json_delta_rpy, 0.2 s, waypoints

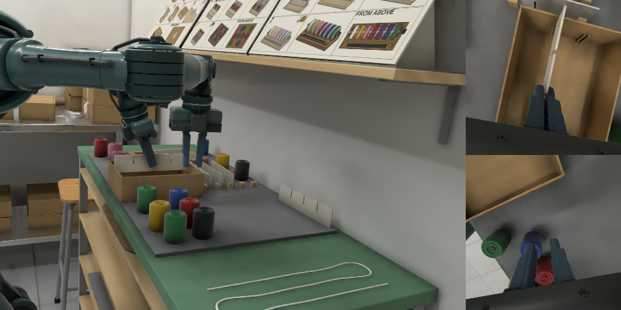R 452 -261 126, 0 1 -100, 93 -35 0, 20. L 440 -81 81, 35 -7 -94, -18 -98 0, 2. Base. Camera -69 -1077 369, 60 77 -22, 80 -60 9

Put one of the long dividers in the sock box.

{"left": {"position": {"x": 0.0, "y": 0.0, "z": -3.0}, "grip": 0.00}}
